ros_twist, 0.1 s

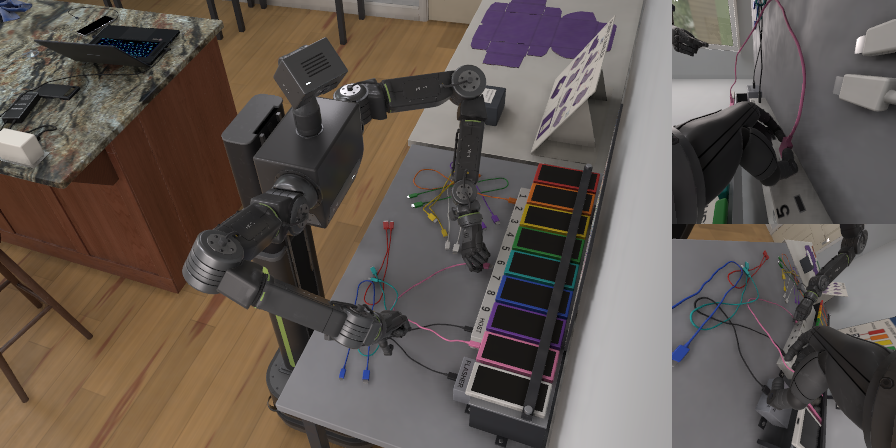R 385 -347 160, 34 0 -94, 0 100 0, 16, tips 14 19 91, 14 59 92, 6 37 62, -8 34 55, -18 33 50. L 489 37 20, 66 -11 -74, 15 99 0, 6, tips 14 -26 91, 15 -50 92, 5 -39 52, -8 -37 46, -19 -35 42. Base. Camera 712 -1091 1370, -35 61 -71, 91 39 -11

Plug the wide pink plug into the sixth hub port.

right_twist: {linear: {x: 0.000, y: 0.000, z: 0.000}, angular: {x: 0.00, y: 0.00, z: 0.00}}
right_gripper: {position: 0.016}
right_thumb: {thumb_x: 0.000, thumb_y: 0.000, thumb_z: 0.000}
right_index: {index_x: 0.000, index_y: 0.000, index_z: 0.000}
right_middle: {middle_x: 0.000, middle_y: 0.000, middle_z: 0.000}
right_ring: {ring_x: 0.000, ring_y: 0.000, ring_z: 0.000}
right_little: {little_x: 0.000, little_y: 0.000, little_z: 0.000}
left_twist: {linear: {x: 0.000, y: 0.000, z: 0.000}, angular: {x: 0.00, y: 0.00, z: 0.00}}
left_gripper: {position: 0.000}
left_thumb: {thumb_x: 0.000, thumb_y: 0.000, thumb_z: 0.000}
left_index: {index_x: 0.000, index_y: 0.000, index_z: 0.000}
left_middle: {middle_x: 0.000, middle_y: 0.000, middle_z: 0.000}
left_ring: {ring_x: 0.000, ring_y: 0.000, ring_z: 0.000}
left_little: {little_x: 0.000, little_y: 0.000, little_z: 0.000}
cmd_vel: {linear: {x: 0.000, y: 0.000}, angular: {z: 0.00}}
